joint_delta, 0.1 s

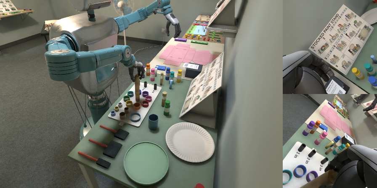R joints 114 41 -105 128 86 -42 12, 392 -42 937, 1 0 -100, 22 97 1, 29, tips 15 27 124, 21 70 126, 3 70 125. L joints 115 88 -77 117 94 -78 14, 449 384 1072, 0 0 -100, -96 29 0, 43, tips 15 -18 124, 21 -76 126, 4 -77 125. Torso joints 236. Base. Camera 777 -722 1419, -37 70 -61, 89 45 -1

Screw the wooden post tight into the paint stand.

R426487570415684438162506t500496500i500502499m501501500 L496501496501497506500500t500500500i500500500m500500500 T503 B500500500
